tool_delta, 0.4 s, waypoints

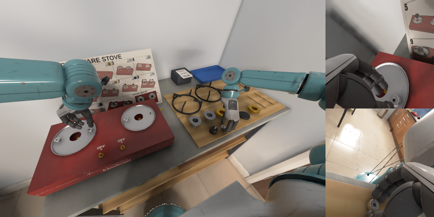R 293 427 303, 0 100 0, -12 0 -99, 25, tips 15 27 124, 23 66 125, 6 67 125. L -288 329 237, 0 100 0, 100 0 -1, 22, tips 15 -28 125, 23 -65 126, 7 -65 126. Base. Head -23 46. Camera 1275, 0 72 70, 100 0 0

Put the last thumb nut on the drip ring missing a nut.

R500501503500500500495t500503500i500496500m500495500 L500500500500500500499t500500500i500500500m500500500 B500500500 E501500
